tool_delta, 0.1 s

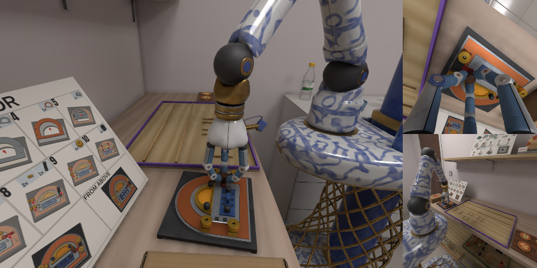R 56 297 408, -2 100 0, -10 0 -100, 13, tips 0 -13 146, 14 8 146, -12 7 146. Base. Camera 348, 0 42 91, 100 -1 0

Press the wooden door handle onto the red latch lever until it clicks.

R500500505500500500503t500524485i470482476m529483477 B500500500
